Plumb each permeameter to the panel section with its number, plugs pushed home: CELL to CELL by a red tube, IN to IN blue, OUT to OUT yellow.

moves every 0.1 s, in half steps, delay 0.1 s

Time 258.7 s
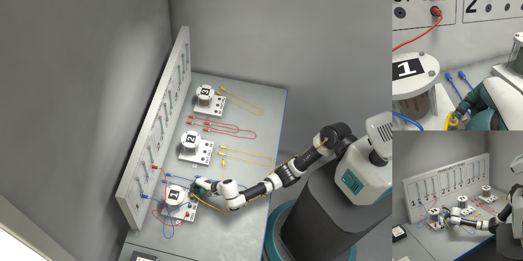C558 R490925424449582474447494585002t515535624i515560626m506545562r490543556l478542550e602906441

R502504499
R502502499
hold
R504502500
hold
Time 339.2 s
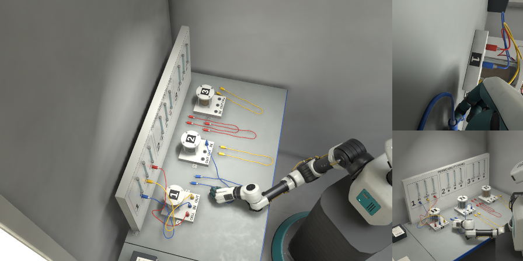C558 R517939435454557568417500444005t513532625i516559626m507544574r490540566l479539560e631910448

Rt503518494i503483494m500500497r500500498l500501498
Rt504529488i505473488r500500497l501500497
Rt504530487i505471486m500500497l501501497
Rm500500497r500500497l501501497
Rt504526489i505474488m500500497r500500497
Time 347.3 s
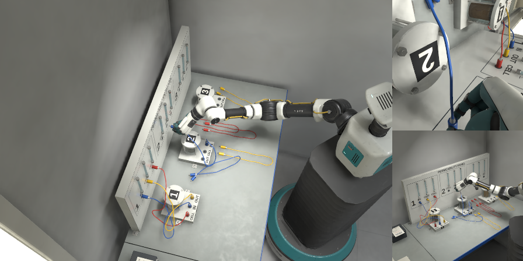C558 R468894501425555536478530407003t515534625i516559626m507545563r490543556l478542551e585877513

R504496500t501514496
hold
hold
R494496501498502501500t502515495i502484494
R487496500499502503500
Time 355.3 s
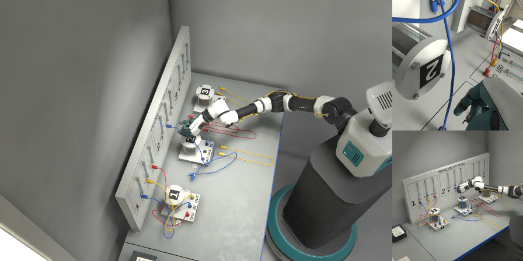C558 R476892499412536531479528406015t515526625i515568625m507544574r490540565l479539559e597878528

hold
hold
R508488503504508498500t500504499i500497499
R513478505508518498500t501511498i501490498m500500498r500500498l500501499
R524466508512532497500t500505499i500496499m499500500r499500500l500501500
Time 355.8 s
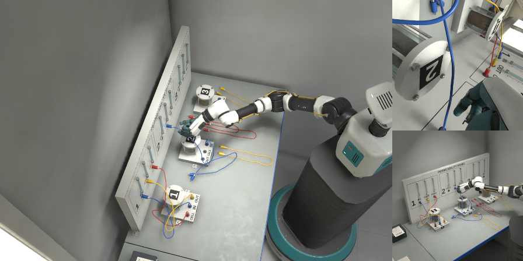C558 R476892499413537532478529407014t515526624i515567625m507544574r490540566l479539559e597878528

R535456512515544495500t501510498i501491498m500500498r500500498l500501499
R544450523516556497500t500494501i499505501m500500502r500500501l500500501
R550450534514562498500t500494501
R556464551511564499500
R561482566505564502500r500500501
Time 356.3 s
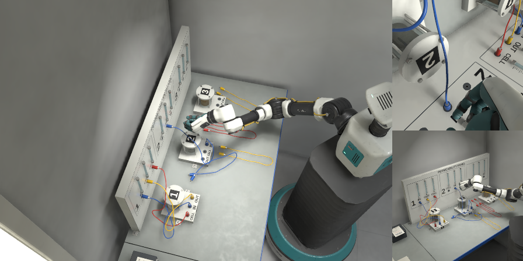C558 R485883505432534565448540424008t515530624i515564625m507544574r490540565l478539559e595884520

R568510581498562505500
R570536582490558507500
R572564567485550510500
R569586542481540511500
R562602513477518516500
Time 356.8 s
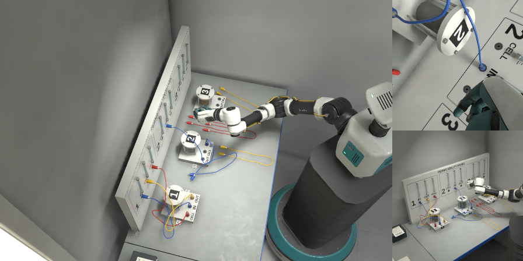C558 R501887523468535588417535456012t515528624i515566625m506544575r490540566l478539560e601884526

R551608495473498517500
R537602489471480518500
R525592488469468515500
R515580490470462512500
R511568490473464509500
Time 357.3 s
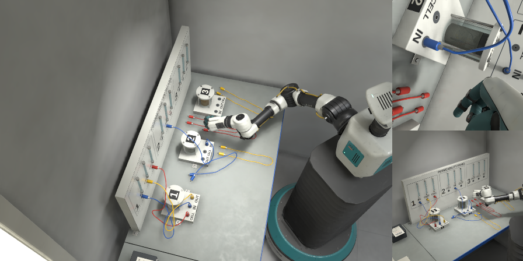C558 R512912523461549578415514449012t515528624i515566625m506544575r490540566l478539560e617879542

R505552493479470508500
R504536494485478505500
R503518496492488502500
hold
hold
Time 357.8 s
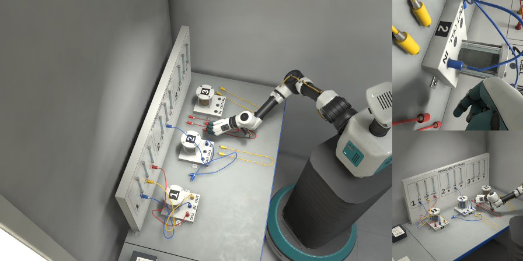C558 R513925521443557559428500430012t515528624i515566625m506544575r490540566l478539560e620868550

hold
hold
hold
R497496499
hold
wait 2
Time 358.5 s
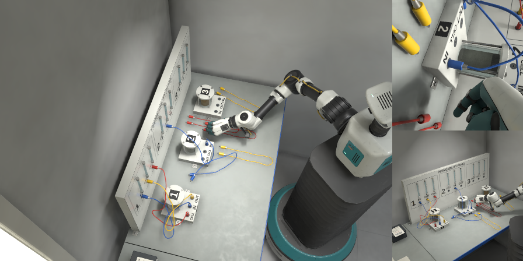C558 R512925521443557559428500430012t515528624i515566625m506544575r490540566l478539560e620868550

R498504501
R494514505
R489528510
R486540513500498500500
R487544511
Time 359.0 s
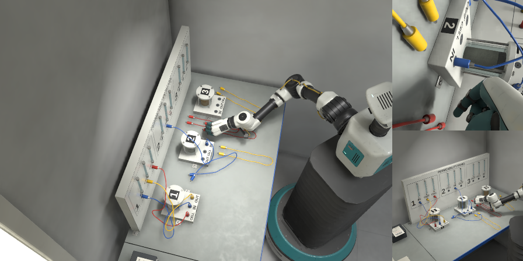C558 R511929523443557559428500430012t515528624i515566625m506544575r490540566l478539560e621873547

R490540507500498500500
R496534502500498500500
R500526500
R502518499
R502510499
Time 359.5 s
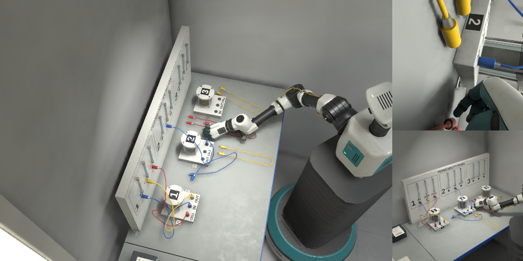C558 R509938524442557558430500429012t515528624i515566625m506544575r490540566l478539560e624884540

R502504499
hold
hold
Rt501505500i501496500
hold
hold
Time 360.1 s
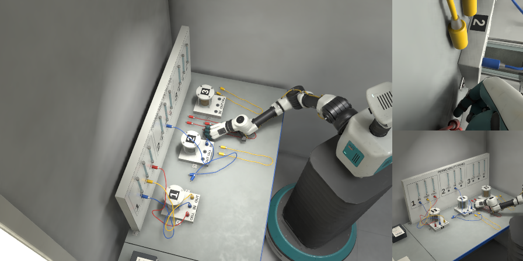C558 R509939524442557558430500429010t514529624i515566625m506544575r490540566l478539560e624886539

R500498500t500504500i500495500
Rt500504500
Ri501494500
Rt501508498i502490497m500500498r500500499l501500499
Rt502518493i503480492m500500497r500500497l501500497
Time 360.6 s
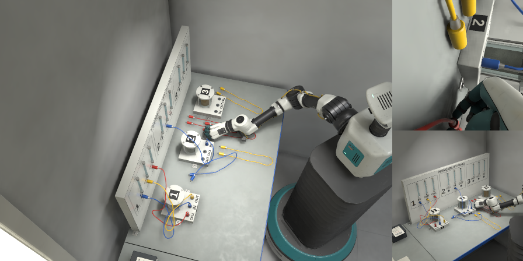C558 R509939524442557558430500429005t515533624i515563626m506544575r490540566l478539560e624886539

Rt503526488i505473487m500500497
Ri505475488m500500497r500500497
Rt503525489i505474488m500500497r500500497l501500498
Rt503524490m500500497l501501498
Rt502521492i504476490m500500497r500500497l501501498
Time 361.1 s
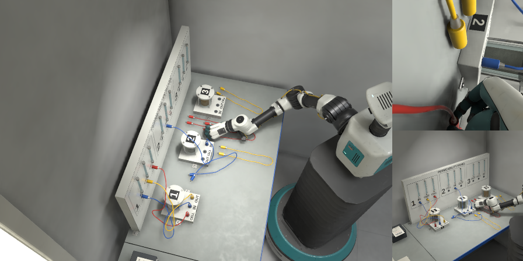C558 R509939524442557558430500429001t515537623i516560625m507544570r490540562l479539556e624886539

Rt503524490i505474488m500500497r500500497l500500498
Rm500500497l500500498
Rm500500497r500501497l500500498
Rm500500497l500501498
hold
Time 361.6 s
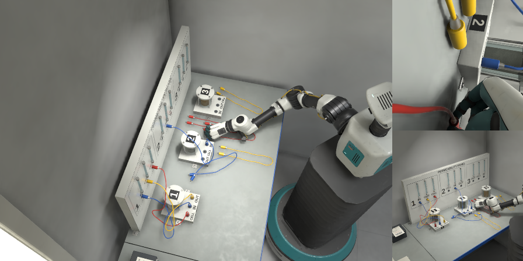C558 R509939524442557558430500429001t515536623i516560625m507544565r491540558l479540553e624886539

R502496499m500501498r499501499
R502492499
R502484499t503521491i504477490r499501499l500501499
R502474499t502513496i502485495m500500499r500501499
R502472499t502509497i500488496
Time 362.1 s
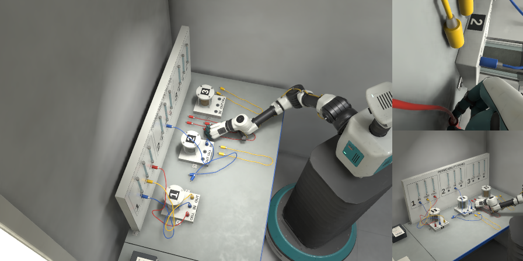C558 R509938524442557558430500429001t515536623i520560625m507545563r490542556l478541551e624885540

R502476499499500498500r500502499
R501484497
hold
hold
R502496499
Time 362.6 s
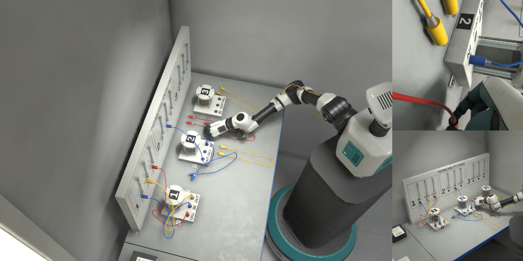C558 R509934524442558557430500429002t516535623i516560625m507545562r490543555l478542551e623880543

hold
hold
hold
hold
R499488498
